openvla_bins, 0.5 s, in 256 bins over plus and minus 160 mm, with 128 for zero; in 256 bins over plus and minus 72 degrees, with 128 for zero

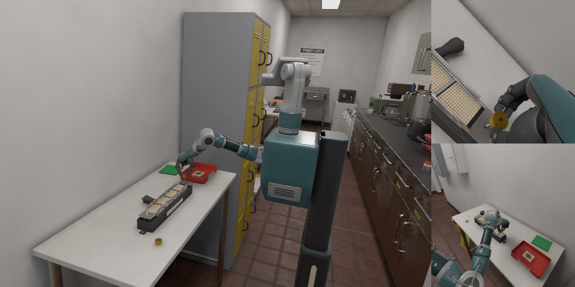R -153 151 1410, -5 95 30, -99 -9 12, 19, tips 15 30 124, 24 65 125, 6 64 126, -10 43 56, -22 42 50. Base. Camera 665, 6 -96 -28

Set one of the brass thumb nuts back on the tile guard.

128 136 131 128 127 130 12 128 128 128 128 128 128 128 128 128 128 128 128 128 128 128 128 128 128
